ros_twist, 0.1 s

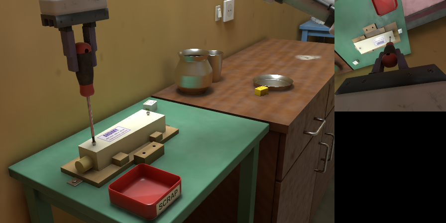R 752 327 1009, 0 -1 -100, 12 99 -1, 31. Base. Camera 243 770 1179, 54 -75 -39, -82 -57 -3

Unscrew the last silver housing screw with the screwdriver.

twist: {linear: {x: -0.002, y: 0.014, z: 0.000}, angular: {x: 0.05, y: 0.01, z: 2.16}}
gripper: {position: 0.021}
cmd_vel: {linear: {x: 0.000, y: 0.000}, angular: {z: 0.00}}
